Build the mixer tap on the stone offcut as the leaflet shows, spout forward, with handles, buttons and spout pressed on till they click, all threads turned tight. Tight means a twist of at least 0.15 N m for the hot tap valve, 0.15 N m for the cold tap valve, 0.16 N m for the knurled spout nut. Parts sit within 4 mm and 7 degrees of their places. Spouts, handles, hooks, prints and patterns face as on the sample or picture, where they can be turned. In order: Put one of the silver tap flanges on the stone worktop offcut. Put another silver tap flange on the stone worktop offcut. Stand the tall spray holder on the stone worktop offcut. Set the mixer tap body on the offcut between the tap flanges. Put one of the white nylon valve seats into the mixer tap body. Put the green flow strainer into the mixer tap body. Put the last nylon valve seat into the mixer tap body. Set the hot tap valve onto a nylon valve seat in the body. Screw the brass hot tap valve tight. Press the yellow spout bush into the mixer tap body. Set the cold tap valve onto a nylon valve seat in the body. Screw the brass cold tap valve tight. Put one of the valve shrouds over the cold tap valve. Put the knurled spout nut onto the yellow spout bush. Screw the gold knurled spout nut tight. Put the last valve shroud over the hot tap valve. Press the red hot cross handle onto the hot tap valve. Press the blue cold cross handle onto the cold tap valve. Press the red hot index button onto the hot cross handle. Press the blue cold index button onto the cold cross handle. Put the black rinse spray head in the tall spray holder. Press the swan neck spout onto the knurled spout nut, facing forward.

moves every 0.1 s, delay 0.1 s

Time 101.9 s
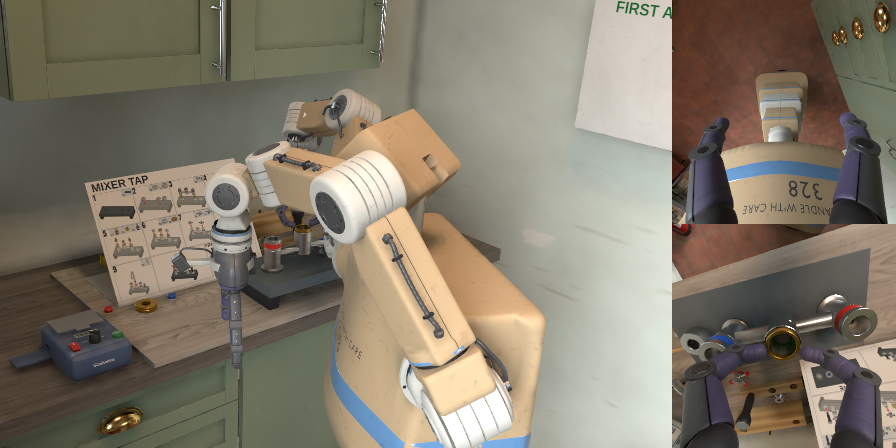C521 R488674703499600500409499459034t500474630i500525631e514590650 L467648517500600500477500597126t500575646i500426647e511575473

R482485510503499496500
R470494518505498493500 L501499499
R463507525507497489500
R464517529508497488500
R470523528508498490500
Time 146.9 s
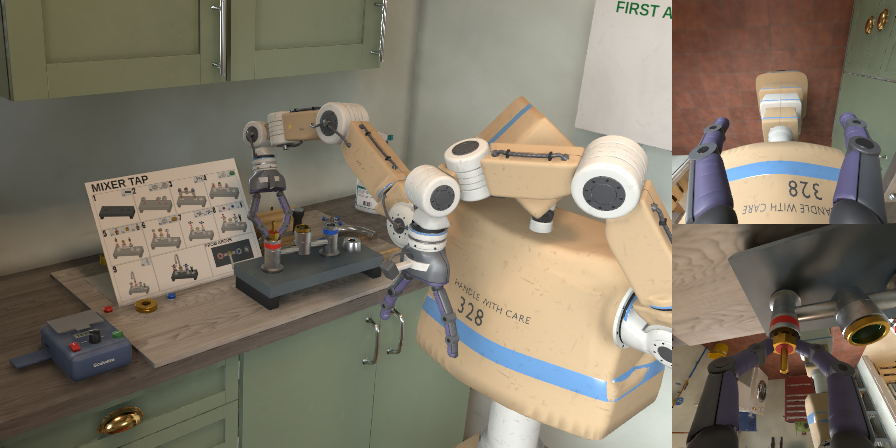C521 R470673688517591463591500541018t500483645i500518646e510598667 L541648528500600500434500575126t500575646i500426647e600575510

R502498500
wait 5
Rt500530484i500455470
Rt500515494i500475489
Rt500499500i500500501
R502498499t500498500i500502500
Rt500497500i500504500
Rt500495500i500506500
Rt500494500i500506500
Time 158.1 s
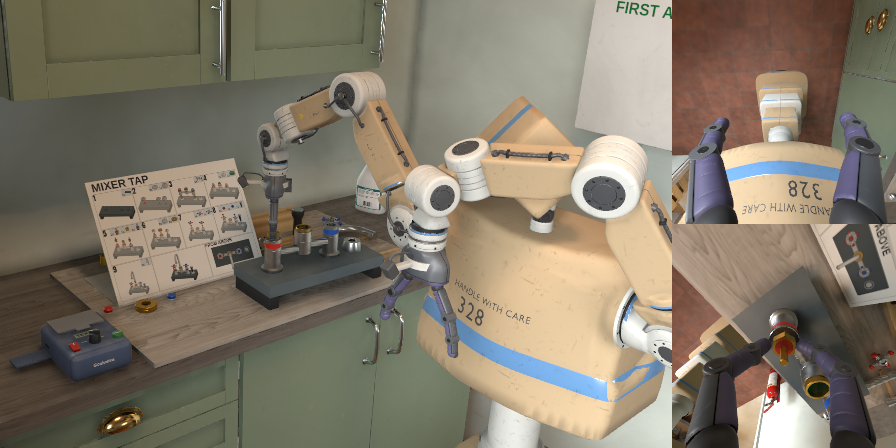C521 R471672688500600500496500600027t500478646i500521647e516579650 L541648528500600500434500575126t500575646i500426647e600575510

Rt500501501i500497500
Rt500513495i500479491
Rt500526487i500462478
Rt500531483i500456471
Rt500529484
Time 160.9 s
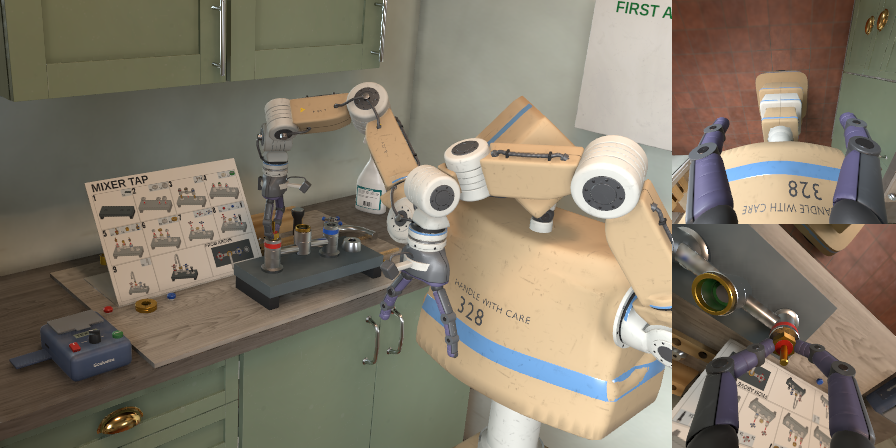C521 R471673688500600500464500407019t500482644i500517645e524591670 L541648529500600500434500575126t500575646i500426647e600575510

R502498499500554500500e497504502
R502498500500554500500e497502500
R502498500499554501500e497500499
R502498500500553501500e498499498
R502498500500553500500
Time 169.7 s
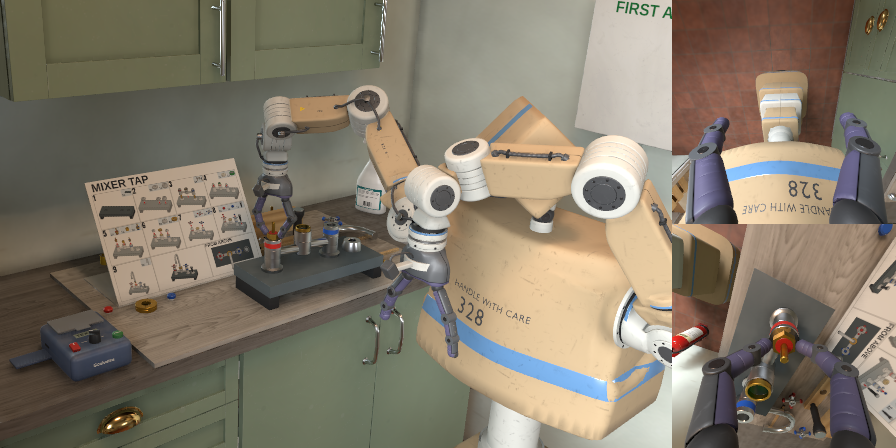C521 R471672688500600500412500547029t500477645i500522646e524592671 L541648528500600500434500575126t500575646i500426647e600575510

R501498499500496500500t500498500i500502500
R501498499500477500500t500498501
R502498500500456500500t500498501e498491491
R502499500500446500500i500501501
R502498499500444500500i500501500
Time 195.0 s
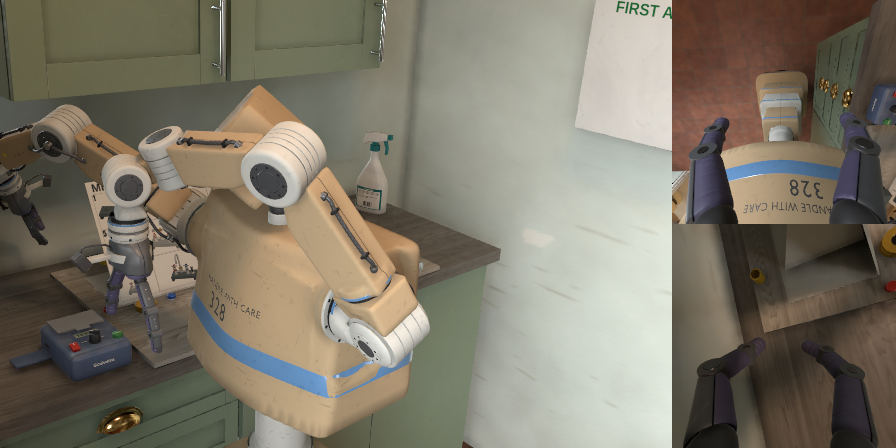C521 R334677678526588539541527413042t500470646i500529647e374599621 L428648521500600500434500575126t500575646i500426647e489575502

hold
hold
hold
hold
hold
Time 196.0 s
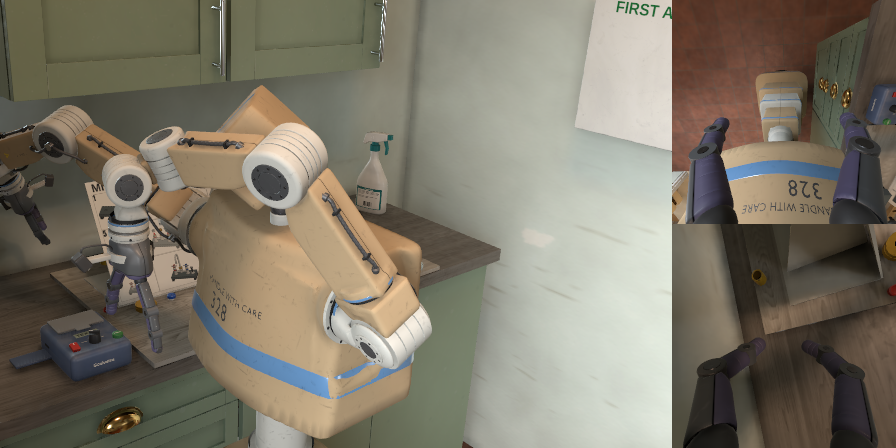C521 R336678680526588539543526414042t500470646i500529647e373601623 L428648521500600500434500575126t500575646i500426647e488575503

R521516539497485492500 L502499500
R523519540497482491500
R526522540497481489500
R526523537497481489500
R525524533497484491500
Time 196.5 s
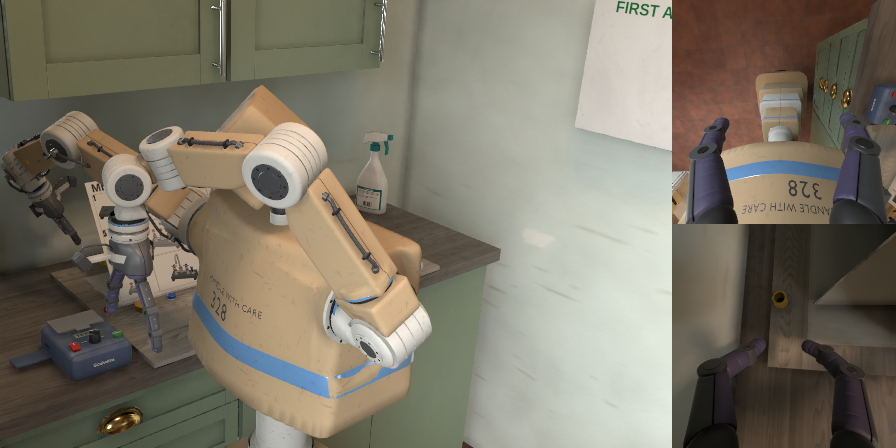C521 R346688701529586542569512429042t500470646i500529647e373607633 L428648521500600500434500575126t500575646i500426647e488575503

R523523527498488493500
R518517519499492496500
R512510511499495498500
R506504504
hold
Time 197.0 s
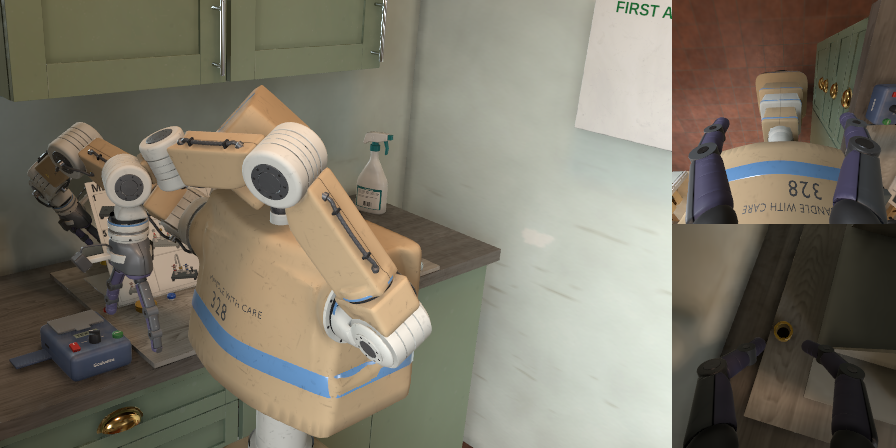C521 R356699714530584545583500444042t500470646i500529647e373614641 L428648521500600500434500575126t500575646i500426647e488575503

hold
R502498500
hold
R503502502
R505507504t500501500
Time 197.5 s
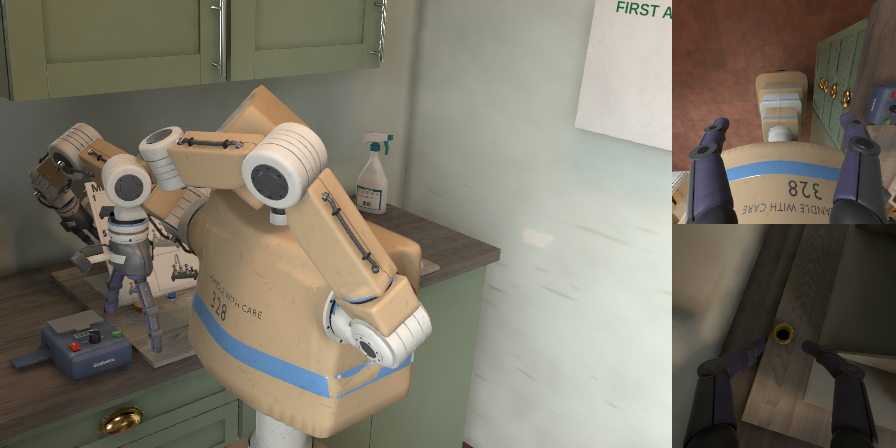C521 R356699715530584545583500445042t500470646i500529647e373614641 L428648521500600500434500575126t500575646i500426647e488575503

R507512507t500507498i500491498
R508515508t500504500i500496500
R507513507t500508498i500488497
R506509506t500499501i500501501
R504504503
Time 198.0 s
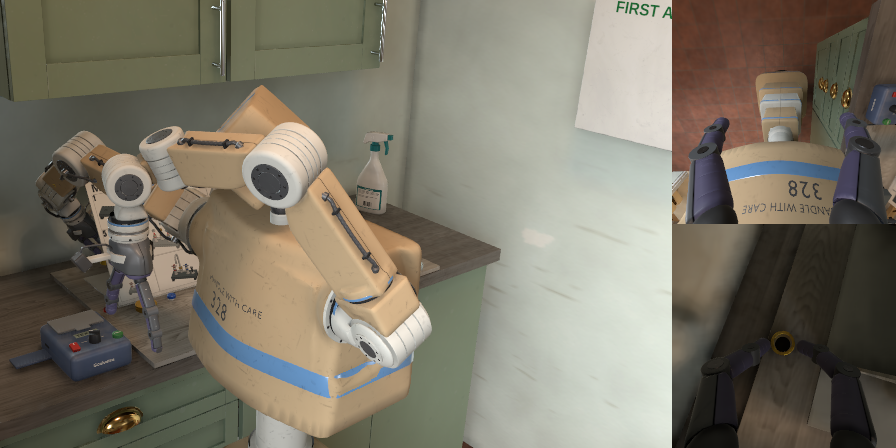C521 R359707719530584545583500444027t500477645i500521645e373619645 L428648521500600500434500575126t500575646i500426647e488575503

Ri500505502
Rt500499500
Rt500505500i500495500
hold
Rt500505500i500494500
Ri500498500
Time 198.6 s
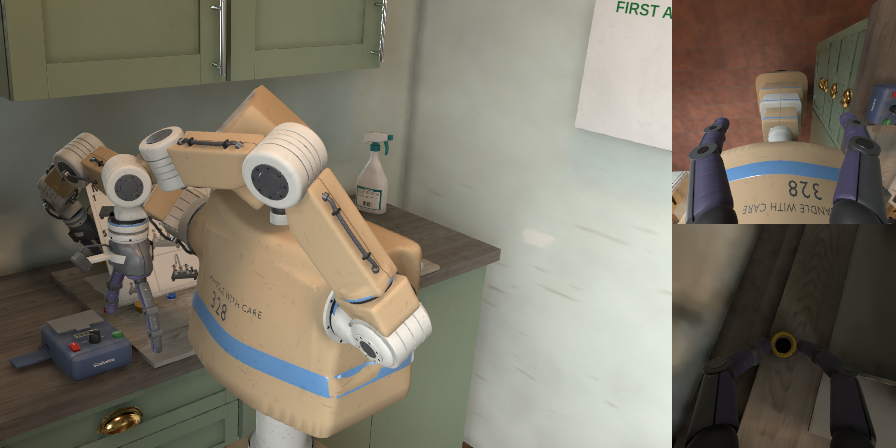C521 R359708719530584545583500444027t500478646i500521647e373620645 L428648521500600500434500575126t500575646i500426647e488575503

Rt500508497i500488496
Rt500516494i500477490
Rt500522490i500468484
Rt500521491
Rt500521491
hold
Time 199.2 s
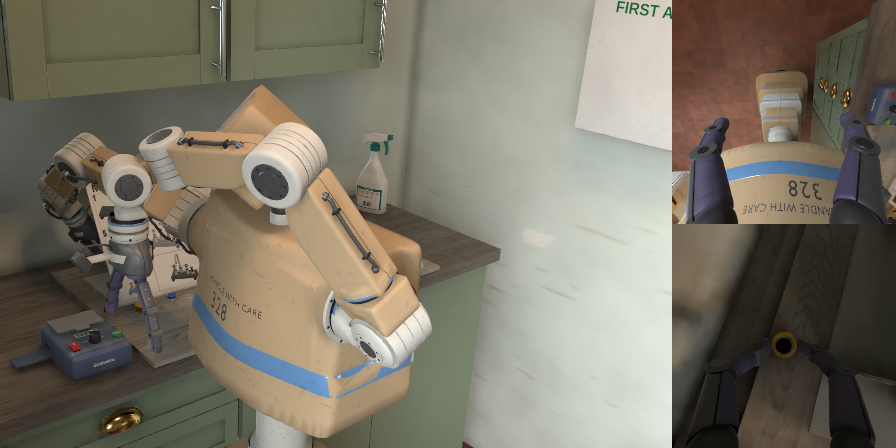C521 R359708719530584545583500444022t500480645i500519646e373620645 L428648521500600500434500575126t500575646i500426647e488575503

hold
R502491499
R501483498
R496473490501501500500
R491466480501503499500
R487462472501504499500
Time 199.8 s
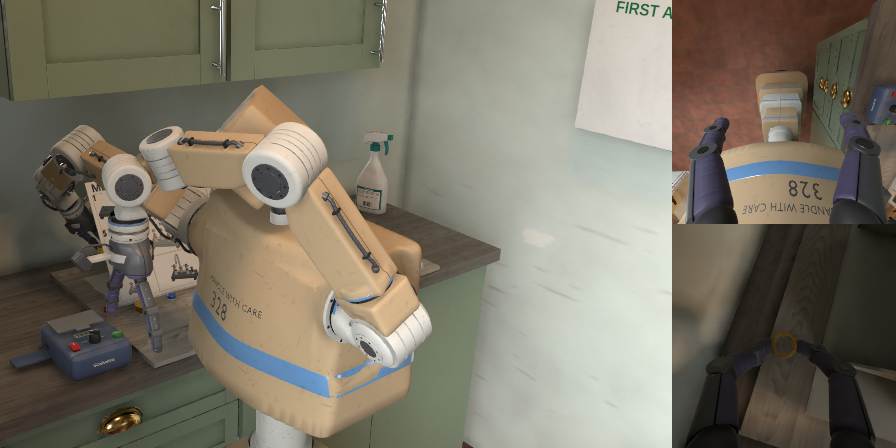C521 R357700716530584545583501444022t500481645i500519646e373616643 L428648521500600500434500575126t500575646i500426647e488575503

R485461468501505500500
R485462465501506500500
R486464464501506499500
R488466465502505499500
R491469467
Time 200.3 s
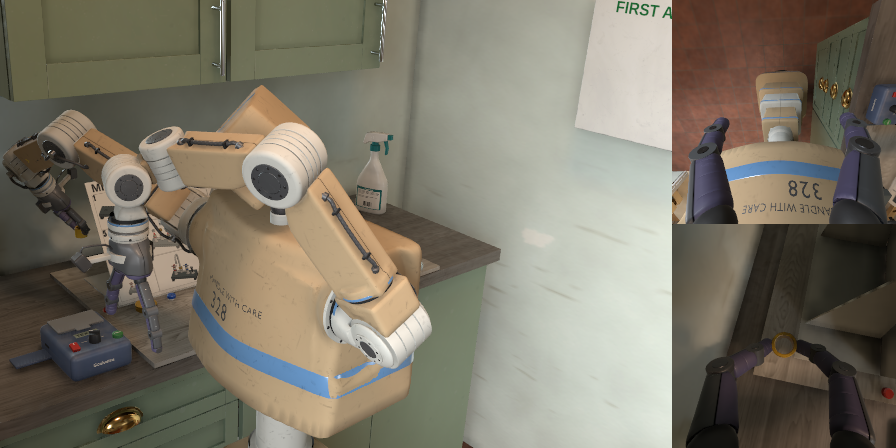C521 R349680698535582545577502436022t500481645i500519646e372605629 L428648521500600500434500575126t500575646i500426647e488575503

R496477475500502500500
R500486485500502500500
R501493494
hold
hold
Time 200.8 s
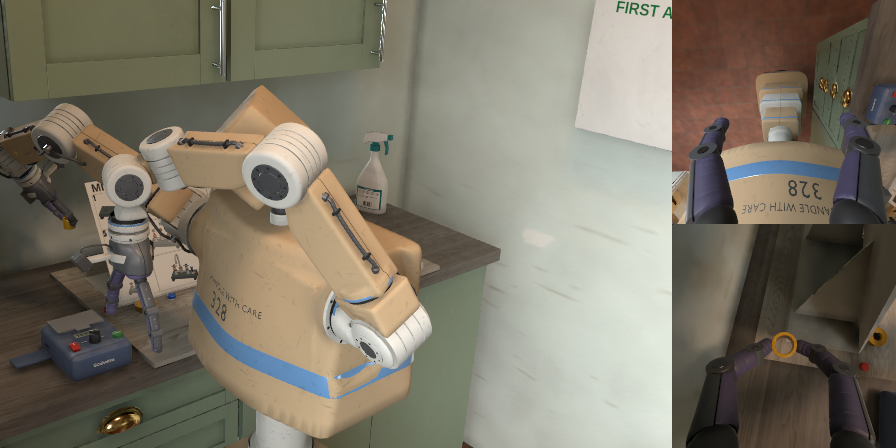C521 R347672689536582544575502434022t500481645i500519646e373600621 L428648521500600500434500575126t500575646i500426647e488575503

hold
B500501500
B502508500
B506521500
B510535500
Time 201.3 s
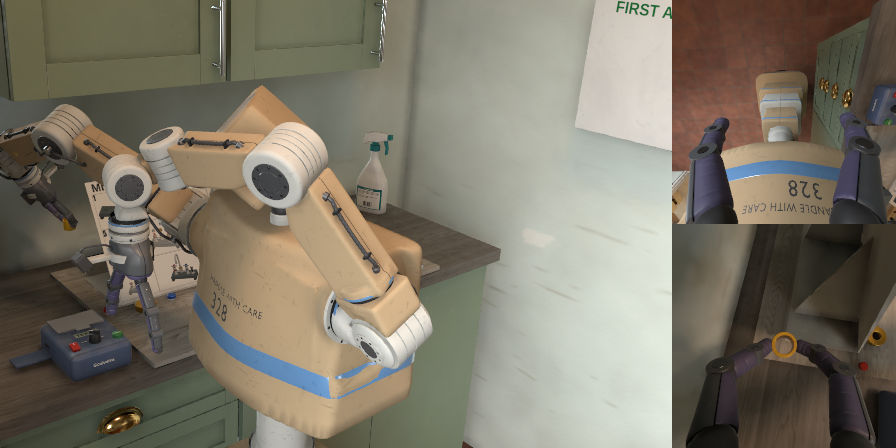C521 R347673687537582544575502434022t500481645i500519646e374600619 L429648520500600500434501575126t500575646i500426647e489575502

B513546500
B514553500
B514555500
B513550500
B511540500
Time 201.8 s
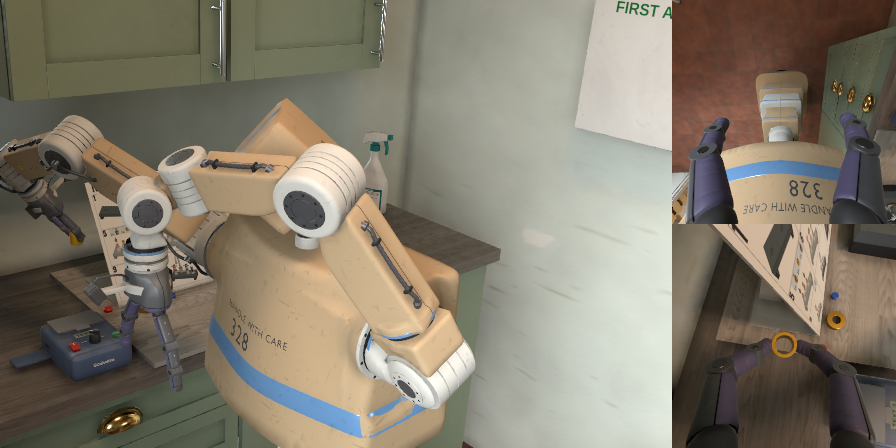C521 R360671662536582545575503434022t500481645i500519646e385600596 L442648494500600500434500575126t500575646i500426647e500575478

B508528500
B503512500
B496503501
B487503501
B477507500
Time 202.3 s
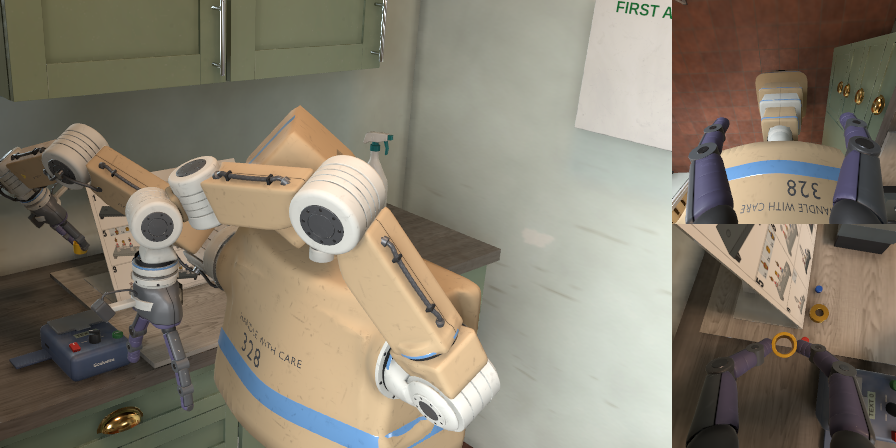C521 R364672654537582544575502434022t500481645i500519646e391600586 L446649487501600500434500575126t500575646i500426647e506575468

B468510500
B460513501
B452516501
B445518501
B441519501
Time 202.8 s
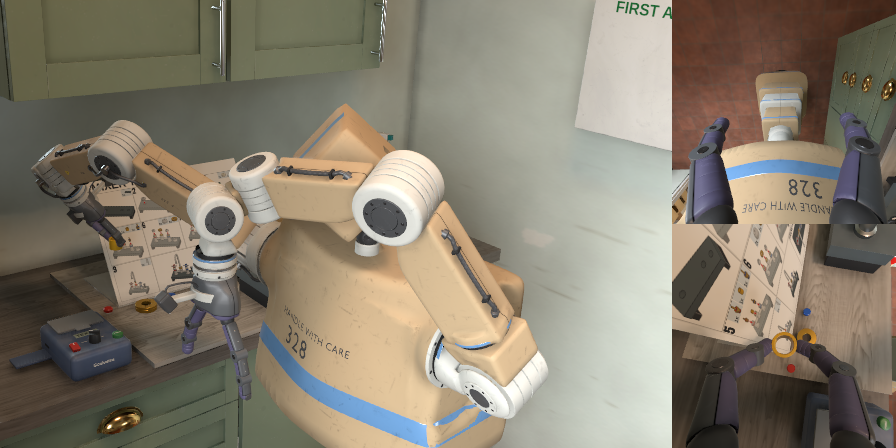C521 R385672662536582544575502434022t500481645i500519646e409599593 L467648495500600500434500575126t500575646i500426647e525575475

B437520501
B435520501
B435520501
B436521501
B439520501
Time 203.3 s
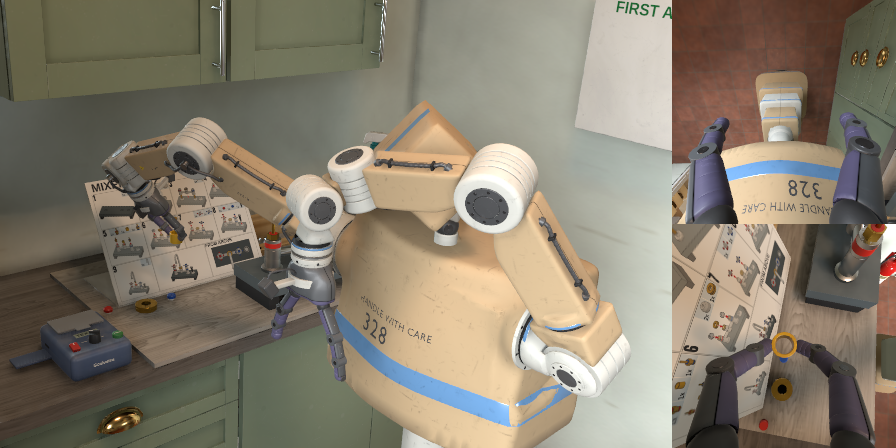C521 R417672676536582545576502435022t500481645i500519646e441600607 L500648509500600500433500575126t500575646i500426647e557575490

B445518501
B450516501
B458513501
B466511500
B473509500
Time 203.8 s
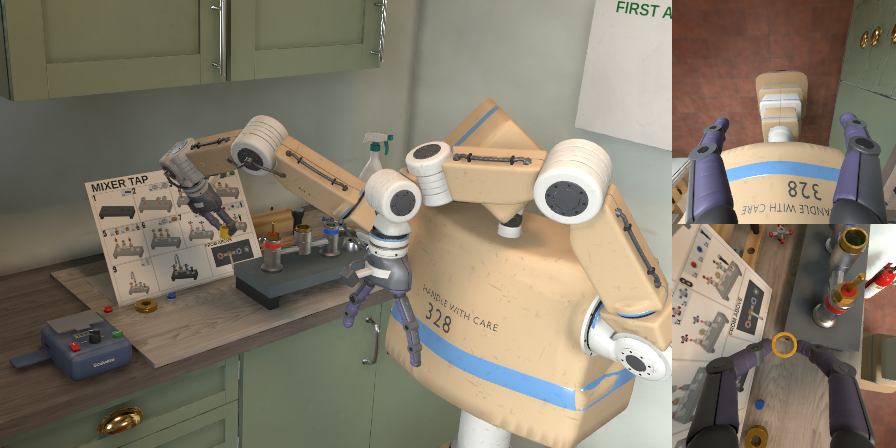C521 R443672687536582545576502435022t500481645i500519646e468600619 L527648521500600500433500574126t500575646i500426647e584575502

B484505500
hold
hold
hold
hold
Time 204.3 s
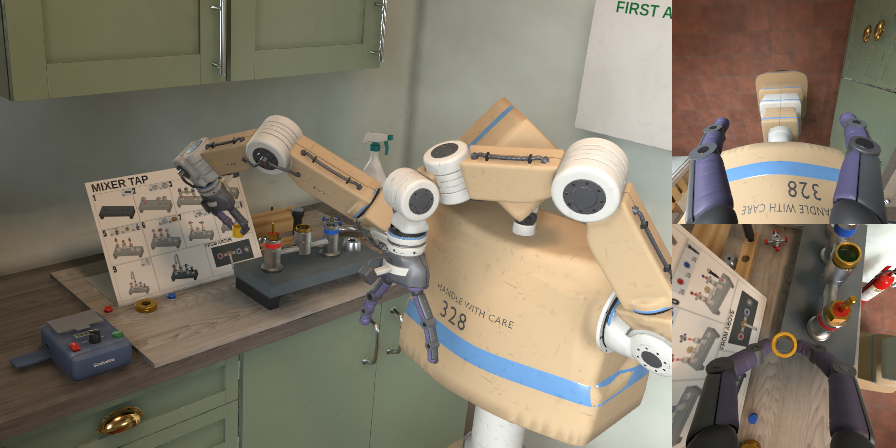C521 R448672690536582545576502435022t500481645i500519646e476600622 L532649523500600500433500574126t500575646i500426647e592575506

hold
R506493502500501501500
R507488504500503501500
R511481508499506501500
R517474513498510501500
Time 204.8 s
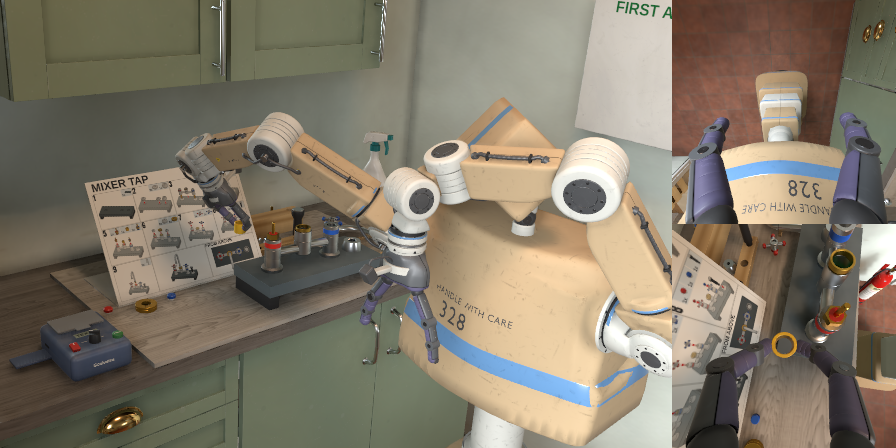C521 R450669691537582543574503432022t500481645i500519646e477599623 L532648523500600500433500574126t500575646i500426647e592575505

R526469516498515501500
R533470517498519501500 L502499500
R539476515498521501500
R543484513499522501500
R546495511499522500500
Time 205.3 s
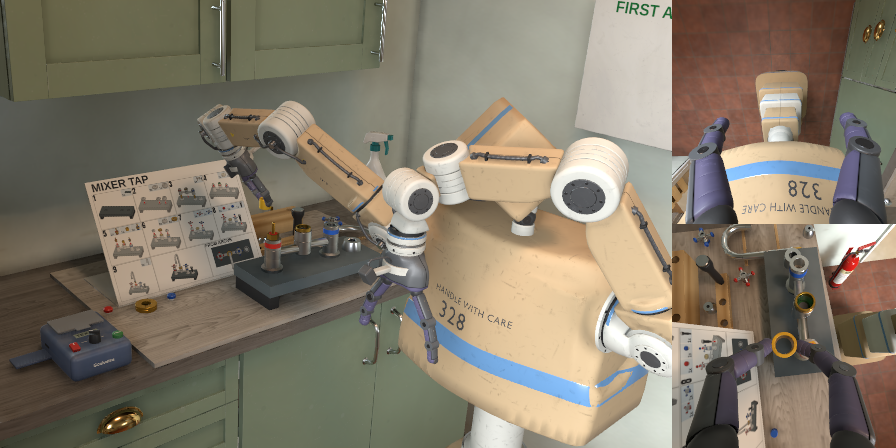C521 R466655699546585526548501412022t500481645i500519646e481595632 L532648523500600500433500574126t500575646i500426647e592575505

R545505508499520499500
R541513505500517498500
R533516502500513498500
R522514500500508498500
R512510500500504499500
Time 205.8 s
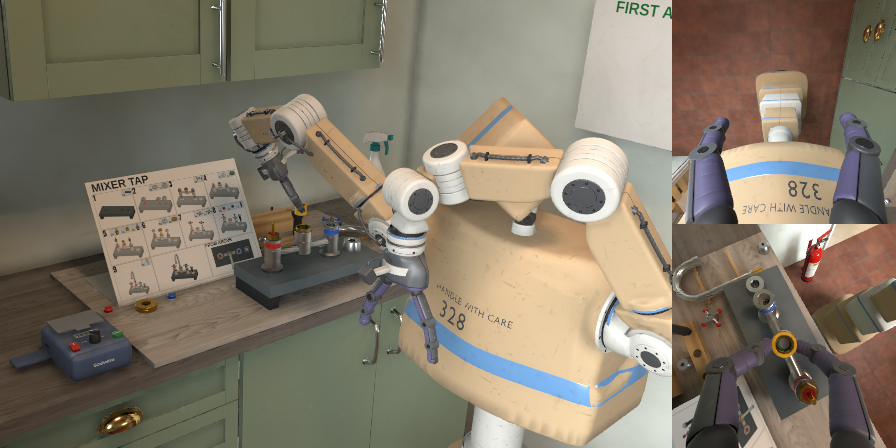C521 R487661702553584509518500402022t500481645i500519646e487592640 L532648523500600500433500574126t500575646i500426647e592575505

R505505499
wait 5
R502499500
hold
R502499500
R502499500
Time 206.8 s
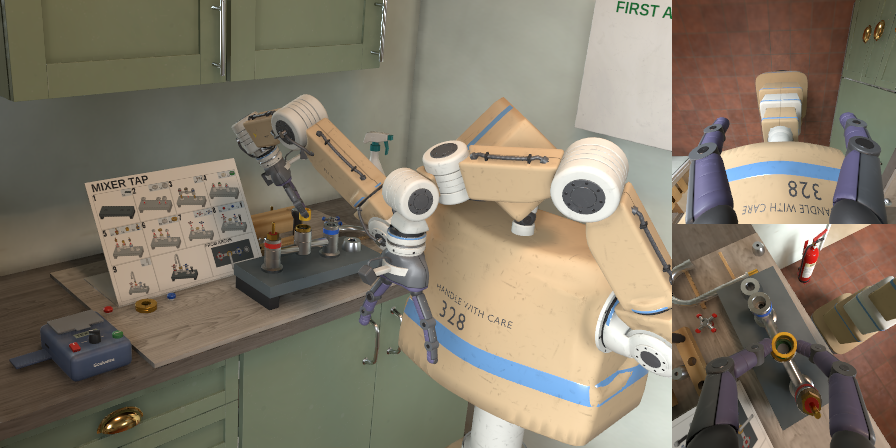C521 R488663702554584509516500401022t500481645i500519646e487593642 L532648523500600500433500574126t500575646i500426647e592575505

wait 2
R501500500
R501501500
R501503500
R501504500
R500504499
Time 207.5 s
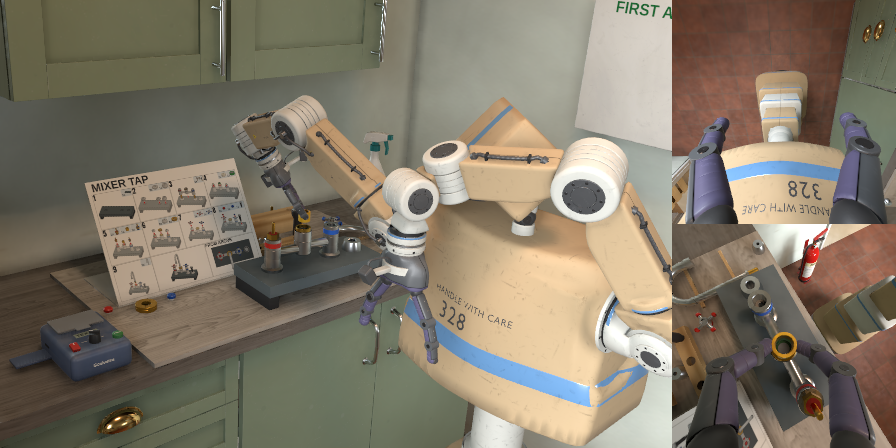C521 R488665702554584509516500401022t500481645i500519646e487593642 L532648523500600500433500574126t500575646i500426647e592575505

R500503499
R500503500
R501504500
R502504500
R502503500
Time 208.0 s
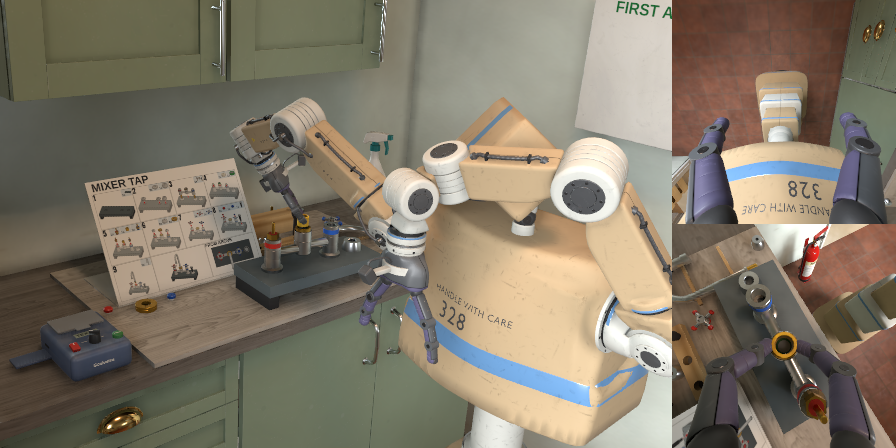C521 R487667702554584508516500401022t500481645i500519646e487595643 L532648523500600500433500574126t500575646i500426647e592575505

R502504500
R502504499
R502498500
R502498500
hold
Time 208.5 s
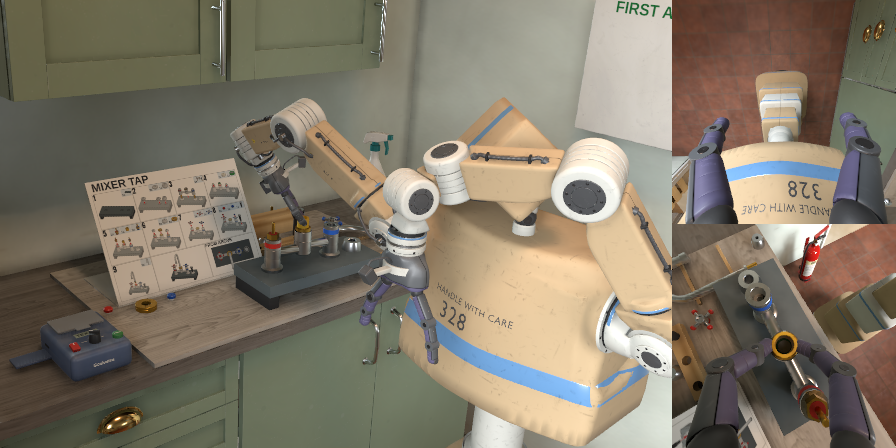C521 R487668703554584509516500401022t500481645i500519646e486595643 L532649523500600500433500574126t500575646i500426647e592575506

hold
hold
hold
R502495499
R502491499
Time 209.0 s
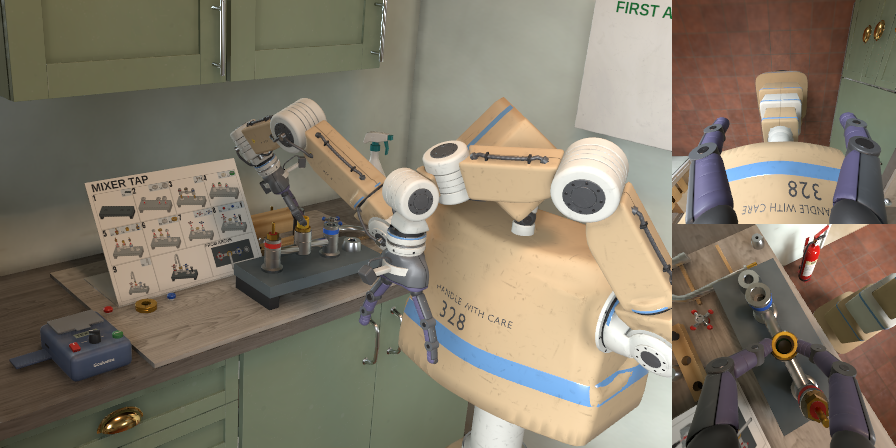C521 R487668702554584509516500401022t500481645i500519646e487595643 L532648523500600500433500574126t500575646i500426647e592575505

R502488500
R502488500
hold
R501497500
hold
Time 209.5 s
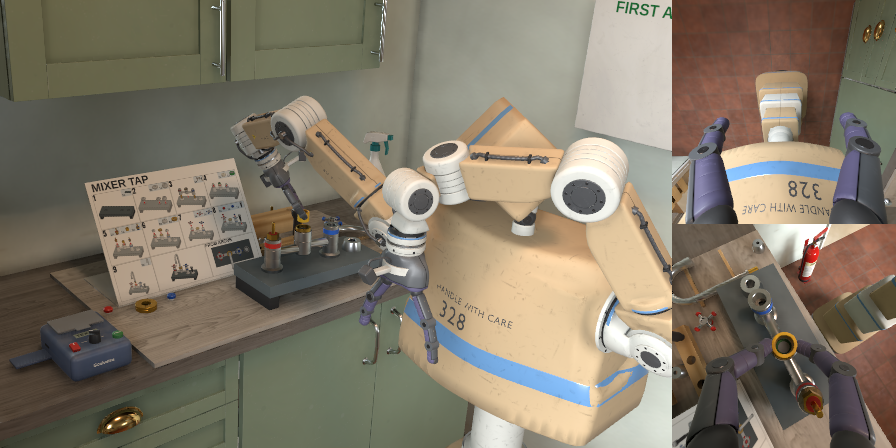C521 R487664702553584509516500401022t500481645i500519646e487594642 L532648523500600500433500574126t500575646i500426647e592575505

hold
hold
hold
R503500499
R503502499
R503504499
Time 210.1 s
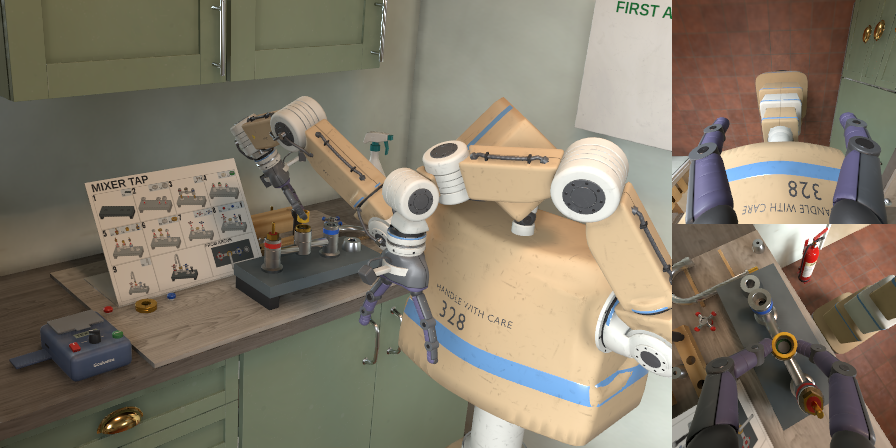C521 R487665702554584509516500401022t500481645i500519646e487594642 L532648523500600500433500574126t500575646i500426647e592575505

R503504499
R502504499
R502504499
R502504499
R502503500
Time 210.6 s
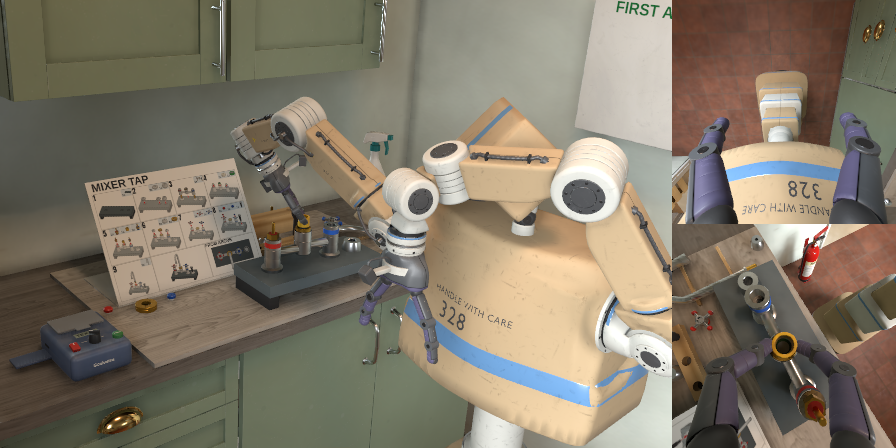C521 R488668702554584509516500401022t500481645i500519646e487594643 L532648523500600500433500574126t500575646i500426647e592575505

R502504500
R502504500
R502498500
hold
hold
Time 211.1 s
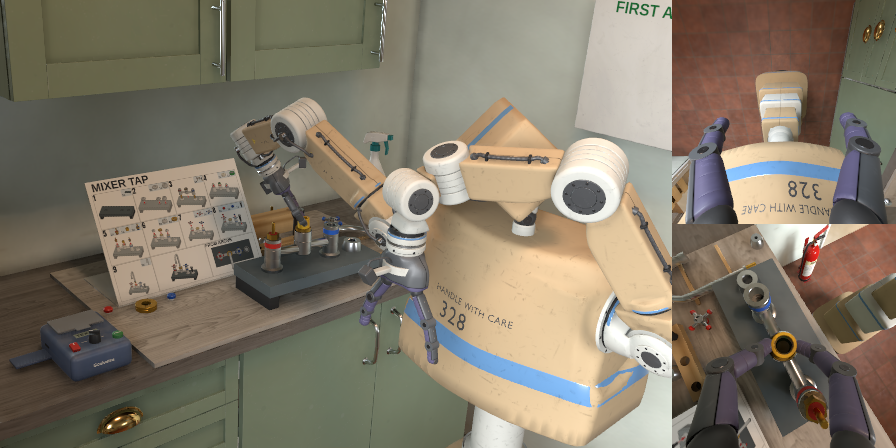C521 R487668702554584508516500401022t500480645i500519646e487595643 L532649523500600500433500574126t500575646i500426647e592575506

hold
hold
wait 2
R502500499
R502502499
R502503500
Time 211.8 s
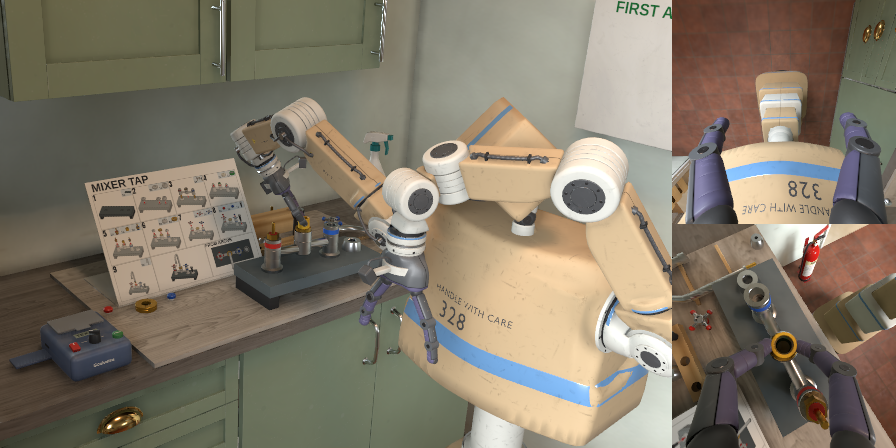C521 R488669702554584509516500401022t500480645i500519646e487595643 L532648523500600500433500574126t500575646i500426647e592575505

R502498500
hold
hold
hold
hold
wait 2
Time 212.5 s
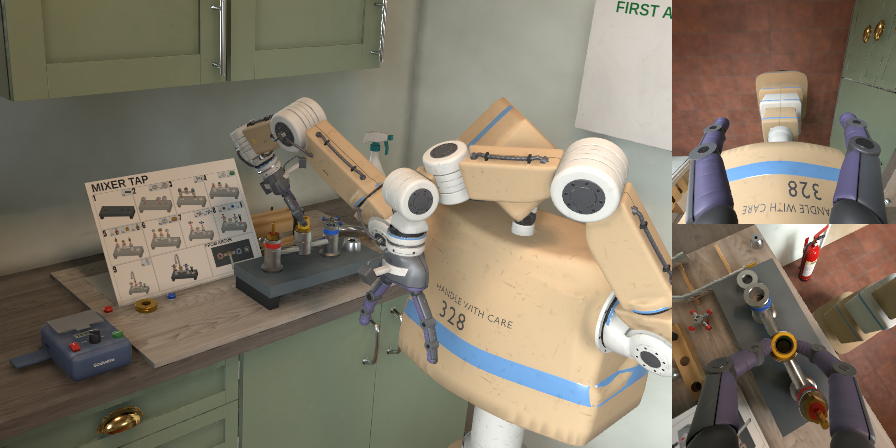C521 R487669702554584509516500401022t500480645i500519646e487595643 L532648523500600500433500574126t500575646i500426647e592575505

R502500500500502500500
R502501500500505500500
R502502500500508500500
R502504501500510500500
R503505501500511500500
R503506501500511501500
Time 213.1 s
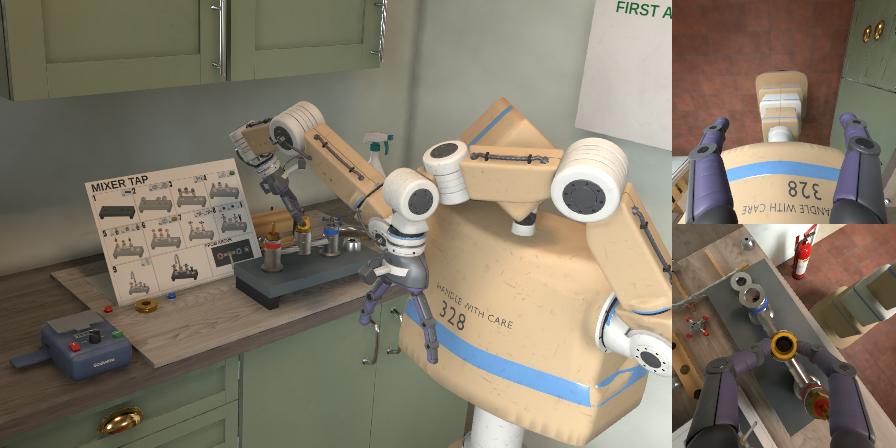C521 R487669702554584503506500400022t500480645i500519645e486598646 L532648523500600500433500574126t500575646i500426647e592575506

R504506501500510501500
R504504500500508500500
R502498500500498500500
R502498500i500471487
hold
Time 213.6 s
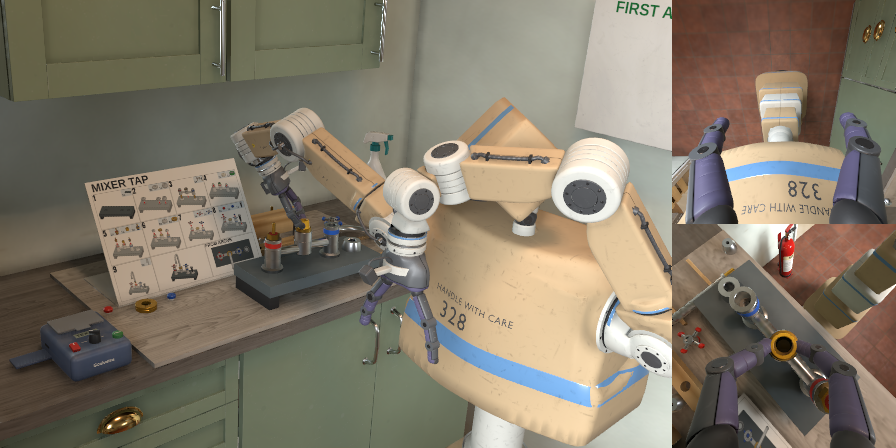C521 R487670702554584496494499400022t500480645i500519645e486601649 L532648523500600500433500574126t500575646i500426647e592575506

hold
hold
hold
R502499499500501500500t500512496i500483494
Rt500501500i500498500
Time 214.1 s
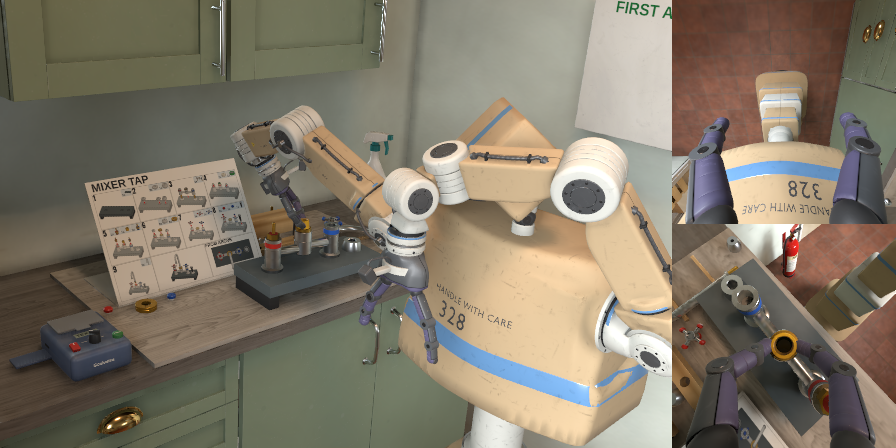C521 R487670702554584497496500400022t500480645i500519646e486600649 L532648523500600500433500574126t500575646i500426647e592575505

Rt500498500i500502500
Rt500496500i500504500
R503499500
Ri500502500
Ri500502500
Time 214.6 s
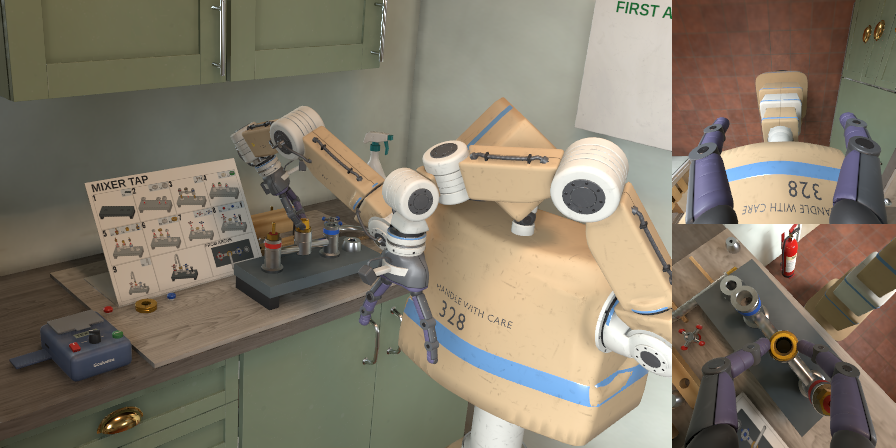C521 R488670702554584497495499400030t500476646i500523646e486600649 L532648523500600500433500574126t500575646i500426647e592575505

hold
R502498499501500502500t500499500
R503497500501500505500
R503493500501500512500
R504490499501500521500i500501500
R506489499501500524500
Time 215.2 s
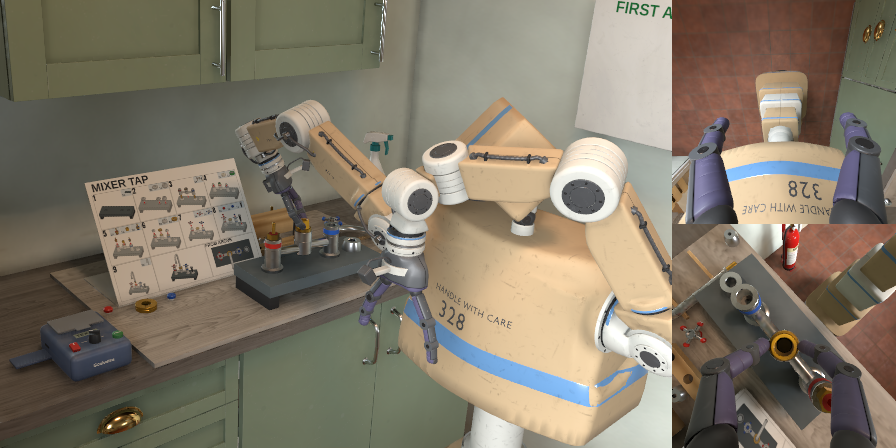C521 R488670702547588498495500400033t500475646i500524646e491595650 L532649523500600500433500574126t500575646i500426647e592575505

R507492500501501518500
R504494500501501513500
R501495500501500511500
R500495501502499512500e535498516
R502495500501500511500e542512530
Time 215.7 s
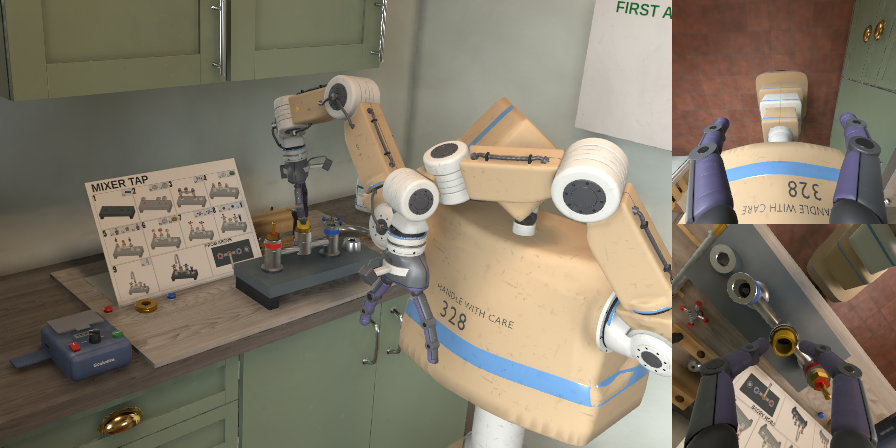C521 R488667702516599499494500400034t500475646i500525646e515581655 L532649523500600500433500574126t500575646i500426647e591575506

R505494499500500510500e540522535
R505495499500500508500t500509500i500491500e530523528
R504498498t500507498i500490498e513514515
Rt500502500i500499500
Rt500504501i500497501
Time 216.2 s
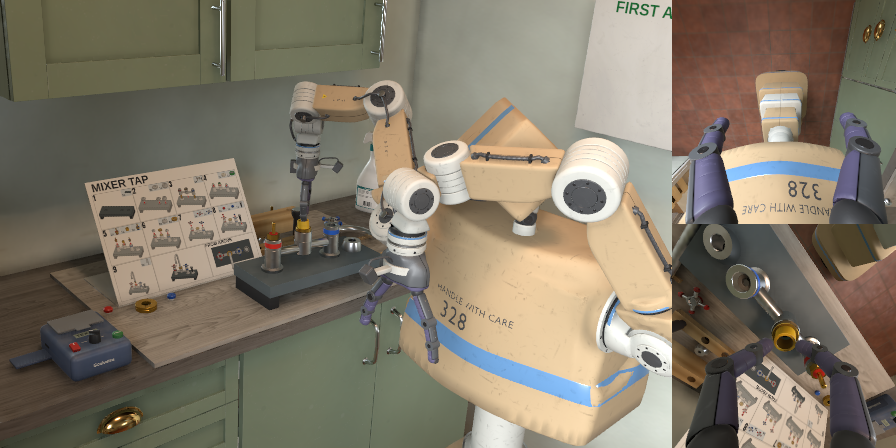C521 R489665703499600501495500400022t500481646i500519646e533589668 L532648523500600500433500574126t500575646i500426647e592575506

Rt500502501
Rt500504500
Rt500509497i500488496
Rt500522490i500470484
R501499500t500503499i500494498
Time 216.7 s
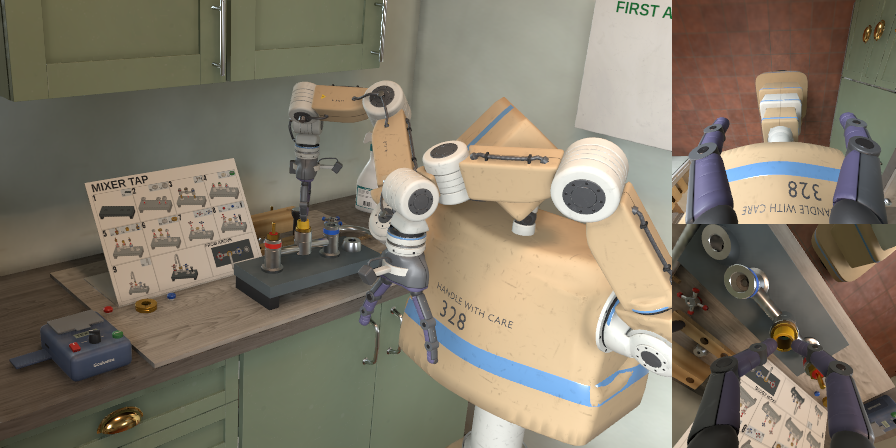C521 R489665702500600500495500400012t500486645i500514646e533589668 L532648523500600500433500574126t500575646i500426647e592575505

Rt500493503i500509504
R502500500
hold
R502500500t500498501
R501502500
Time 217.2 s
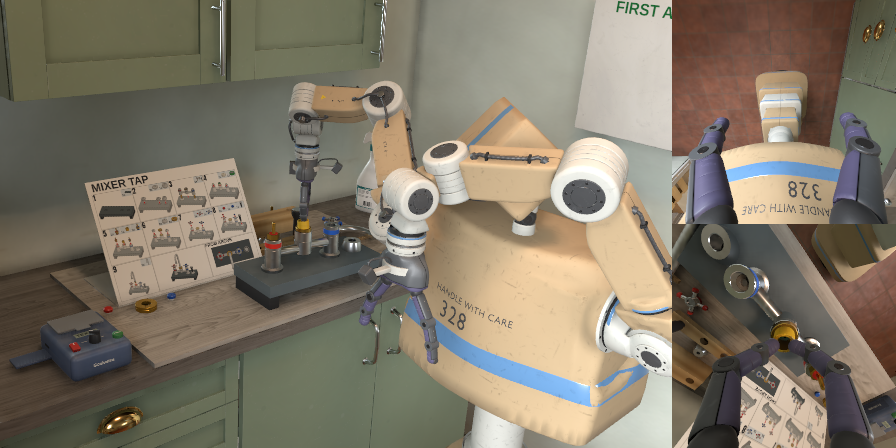C521 R489666702500600500495500400010t500486646i500513646e533589668 L532648523500600500433500574126t500575646i500426647e592575505

R501505499i500501501
R502506499e499501500
R502506500e499500500
R501506500e499502502
R501507500
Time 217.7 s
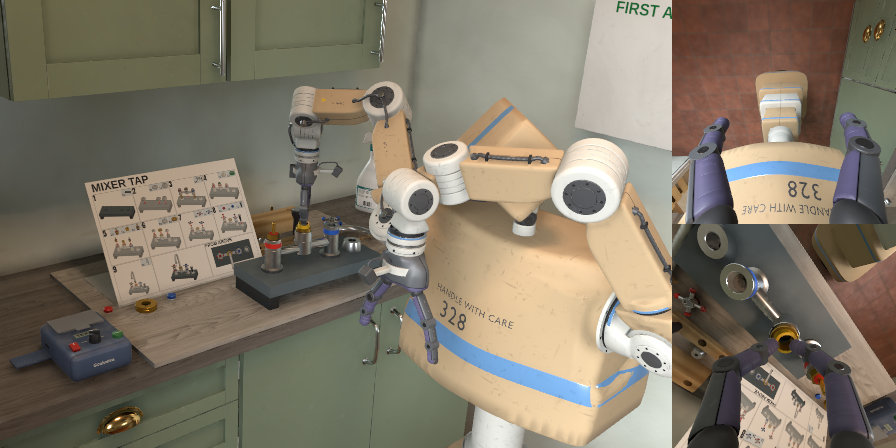C521 R489668702500600501494501400012t500485646i500514646e533589669 L532648523500600500433500574126t500575646i500426647e592575506

R501508499i500502501
R501507499
R502506499i500504502
R502508498
Ri500505502
